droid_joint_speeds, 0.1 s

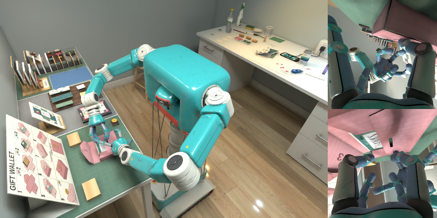R joints 45 47 -49 107 82 -53 -60, 453 -82 74, 14 72 -68, -44 66 61, 45, tips 0 -29 123, 29 0 123, 0 29 123, -29 0 123. L joints 76 41 -99 102 27 12 16, 404 -41 74, 1 -93 -36, 47 32 -82, 79, tips 0 46 123, 92 0 112, 0 -47 123, -96 0 109. Torso joints 422. Base. Camera 587 664 881, -43 -62 -66, -82 57 0

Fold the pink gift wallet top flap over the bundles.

[0.15, -0.05, 0.11, -0.33, 0.30, -0.19, 0.41, 0.64, 0.000, 0.000, 0.000, 0.000, 0.000, 0.000, 0.000, 0.000, 0.000, 0.000, 0.000, 0.000, 0.00, 0.00, 0.00, 0.00, 0.00, 0.01, 0.00, 0.30, 0.000, 0.000, 0.000, 0.000, 0.000, 0.000, 0.000, 0.000, 0.000, 0.000, 0.000, 0.000, 0.000, 0.000, 0.000, 0.00]
